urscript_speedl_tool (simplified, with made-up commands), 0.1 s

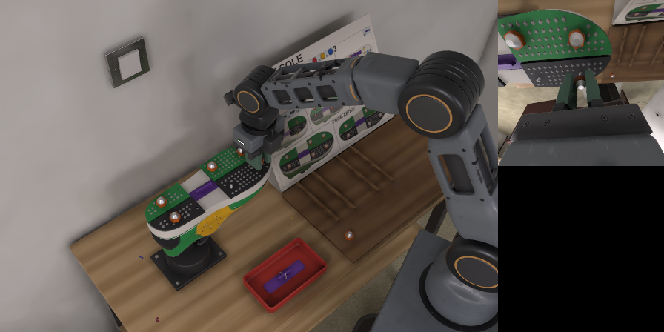R 11 876 754, 0 100 0, 71 0 71, 18. Camera 1118, -1 77 64, 100 1 0

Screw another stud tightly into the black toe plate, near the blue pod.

speedl(in_tool([0.000, 0.000, 0.000, 0.00, 0.00, 0.00]), a=5)
rq_move(255)
